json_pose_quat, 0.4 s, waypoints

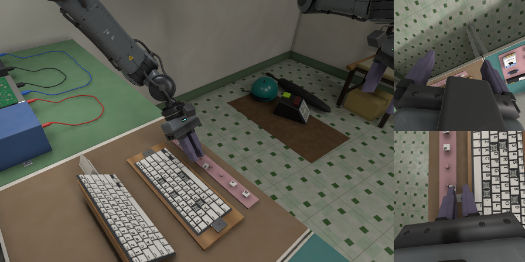R 182 -310 40, 60 8 -80, 14 -99 0, 15. L 462 9 248, 1 -10 -100, 77 -63 7, 94. Base. Camera 595 -657 569, -59 50 -63, 63 77 2
{"right": {"position": [0.182, -0.310, 0.040], "rotation": [0.021, -0.946, -0.069, -0.317], "gripper": 0.015}, "left": {"position": [0.462, 0.009, 0.248], "rotation": [0.046, 0.903, 0.428, -0.017], "gripper": 0.094}, "base": [0.000, 0.000, 0.000]}

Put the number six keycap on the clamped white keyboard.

{"right": {"position": [0.201, -0.350, 0.040], "rotation": [0.092, -0.907, -0.278, -0.303], "gripper": 0.011}}
